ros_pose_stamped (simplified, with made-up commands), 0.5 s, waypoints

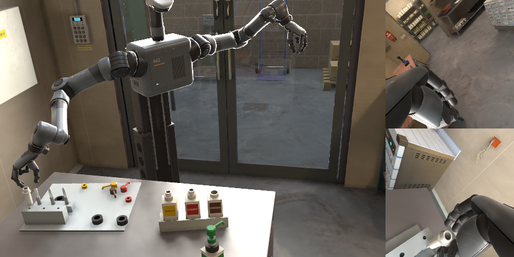R 180 -742 1062, 1 0 -100, -28 -96 0, 38, tips 16 20 124, 26 74 125, 6 74 125, -13 40 66. L 426 538 1379, 0 0 -100, -90 -44 0, 5, tips 17 -36 124, 24 -57 125, 6 -57 125, -13 -40 67. Base. Camera 1710 -928 1906, -76 49 -43, 57 82 -7
right_pose: {position: {x: 0.1798, y: -0.7424, z: 1.0615}, orientation: {x: -0.990, y: 0.140, z: -0.004, w: 0.001}}
right_gripper: {position: 0.0379}
right_thumb: {thumb_x: 0.0163, thumb_y: 0.0197, thumb_z: 0.1239}
right_index: {index_x: 0.0260, index_y: 0.0738, index_z: 0.1248}
right_middle: {middle_x: 0.0056, middle_y: 0.0743, middle_z: 0.1247}
right_ring: {ring_x: -0.0131, ring_y: 0.0401, ring_z: 0.0663}
left_pose: {position: {x: 0.4262, y: 0.5379, z: 1.3793}, orientation: {x: 0.847, y: -0.531, z: -0.001, w: 0.000}}
left_gripper: {position: 0.0048}
left_thumb: {thumb_x: 0.0171, thumb_y: -0.0360, thumb_z: 0.1236}
left_index: {index_x: 0.0244, index_y: -0.0574, index_z: 0.1249}
left_middle: {middle_x: 0.0056, middle_y: -0.0573, middle_z: 0.1247}
left_ring: {ring_x: -0.0131, ring_y: -0.0403, ring_z: 0.0667}
base: {forward: 0.0000, left: 0.0000, turn_left: 0.000}

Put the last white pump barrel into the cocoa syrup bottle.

right_pose: {position: {x: 0.1627, y: -0.7611, z: 1.0584}, orientation: {x: -0.977, y: 0.212, z: -0.004, w: -0.002}}
right_gripper: {position: 0.0382}
right_thumb: {thumb_x: 0.0162, thumb_y: 0.0190, thumb_z: 0.1239}
right_index: {index_x: 0.0261, index_y: 0.0738, index_z: 0.1248}
right_middle: {middle_x: 0.0056, middle_y: 0.0746, middle_z: 0.1247}
right_ring: {ring_x: -0.0133, ring_y: 0.0402, ring_z: 0.0658}
left_pose: {position: {x: 0.4266, y: 0.5381, z: 1.3791}, orientation: {x: 0.848, y: -0.531, z: -0.003, w: 0.000}}
left_gripper: {position: 0.0049}
left_thumb: {thumb_x: 0.0172, thumb_y: -0.0360, thumb_z: 0.1236}
left_index: {index_x: 0.0244, index_y: -0.0569, index_z: 0.1248}
left_middle: {middle_x: 0.0056, middle_y: -0.0577, middle_z: 0.1249}
left_ring: {ring_x: -0.0131, ring_y: -0.0406, ring_z: 0.0670}
